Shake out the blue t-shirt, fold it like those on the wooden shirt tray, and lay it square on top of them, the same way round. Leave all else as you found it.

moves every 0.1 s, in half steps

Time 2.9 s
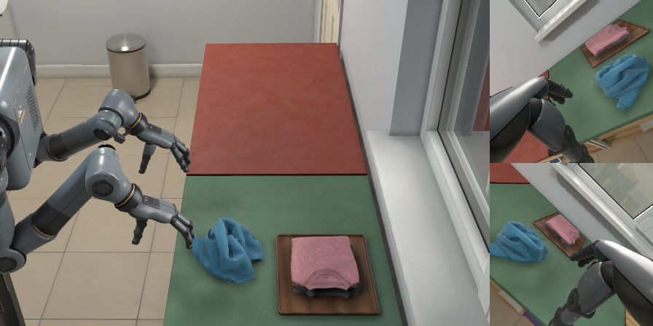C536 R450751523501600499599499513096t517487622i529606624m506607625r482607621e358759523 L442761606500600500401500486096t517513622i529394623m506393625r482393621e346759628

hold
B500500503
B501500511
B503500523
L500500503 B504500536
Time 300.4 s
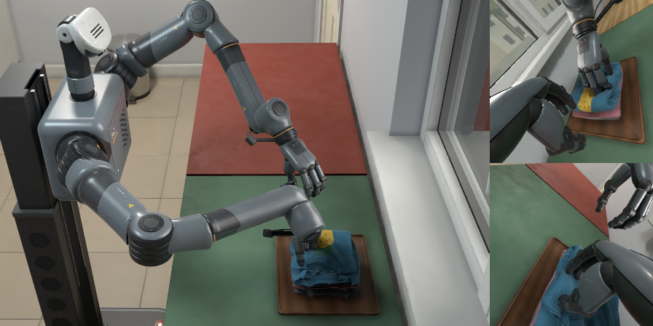C536 R534790550505600499513500599037t517520623i526574624m506574625r485575621e449729497 L536770590515598489441518579045t517484623i526422625m506422625r485422621e468684677

hold
Rt500499500
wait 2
Rt500501500m500499500r500495500
R499502499t500507499i500497500m500498499r501494500
Rt501512498i500494499m500497499
Rt501513498i499493499m500496499
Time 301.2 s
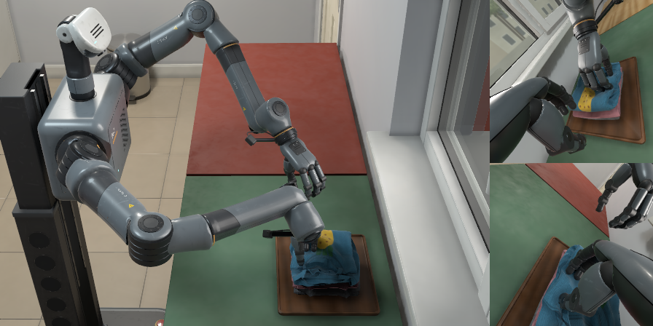C536 R533790550505600499513500599031t517525623i526572624m506573624r485569621e449729497 L536770590515598489441518579045t517484623i526422625m506422625r485422621e468684677

Rt501512498i499493499m500495500r500498500
Ri500494499r500497500
Rt500506499i500495500m500496500r500496500
Rm500496500r500496500
Ri500497500m500496500r500496500
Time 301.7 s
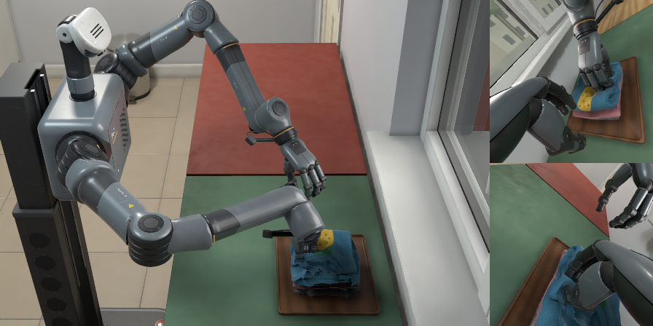C536 R533790550505600499513500599013t518536621i525565624m506567624r486565621e449729497 L536770590515598489441518579045t517484623i526422625m506422625r485422621e468684677

Ri500497500r500496500
Ri500497499m500497499
Ri500497499r500497500
Rt500503499i500496499m500497499
Rt501508498i500495499m500496500
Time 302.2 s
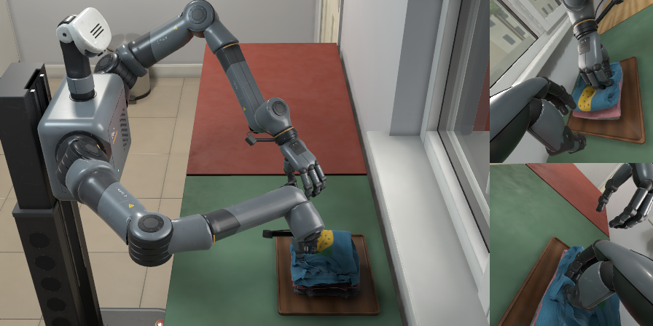C536 R533790549505600499513500599008t518538621i525561623m506563623r486561621e449729497 L536770590515598489441518579045t517484623i526422625m506422625r485422621e468684677

R500502500t501512496i499493498m500495499
Rt502515494i499491497m500494498r500499499
Rt502514494i499490497m500494498r500497499
Rt502514495
R501502499i499490497m500495499
Rt502515494i499489496m500494498r500498500
Rt502515493i499488496r500497500
R499502499t502516493m500493498
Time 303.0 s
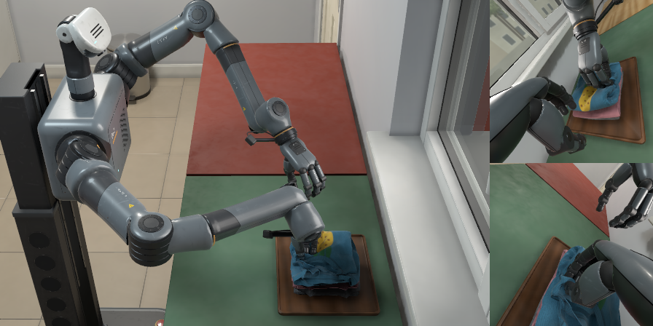C536 R533790549505600499513500599000t517543620i525559624m506559623r487557621e449729498 L536770590515598489441518579045t517484623i526422625m506422625r485422621e468684677

hold
Ri499487496r500498500
Rm500493497
Rt503517492i499487495r500498500
Rt503518492i499487495m500493497r500498500
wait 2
Rm500493497
Ri499486495
hold
Rr500498499
Rm500492497
hold
R501498499t503519491i499486494
R501492499
